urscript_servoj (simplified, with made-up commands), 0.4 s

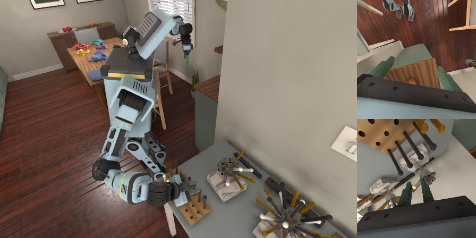R joints -27 39 59 104 100 -74 -35, 279 -579 995, 74 37 -56, -22 92 32, 24. L joints -12 128 40 120 126 -83 48, 340 291 1216, 0 0 -100, 0 100 0, 110. Torso joints 507. Base. Camera 215 -1002 1742, 2 77 -64, 100 -7 -6
right: servoj([-0.4642, 0.6723, 1.0319, 1.8180, 1.7415, -1.2928, -0.6106])
right: rq_move(200)
left: servoj([-0.2031, 2.2341, 0.6940, 2.0957, 2.2036, -1.4410, 0.8378])
left: rq_move(0)
set_torso([0.507])
set_base([0.000, 0.000, 0.0000])

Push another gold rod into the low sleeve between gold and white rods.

right: servoj([-0.4453, 0.5404, 1.0263, 1.6625, 1.8487, -1.4376, -1.1641])
